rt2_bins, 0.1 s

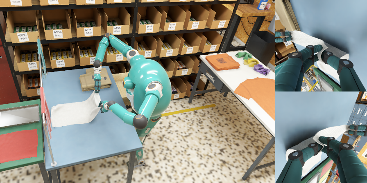R 380 -130 945, 19 70 -69, -17 72 68, 0, tips 0 -4 145, 12 2 146, -12 3 148. L 389 63 943, 18 -70 -69, 20 72 -67, 0, tips 0 3 145, 12 -5 146, -12 -5 147. Base. Camera 682 1374 2279, -31 -69 -65, -94 33 10

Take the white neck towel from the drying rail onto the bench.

0 120 128 120 128 132 128 255 128 128 128 128 128 128 128 128 128 119 128 120 127 133 127 255 128 128 128 128 128 128 128 128 128 128 128 128
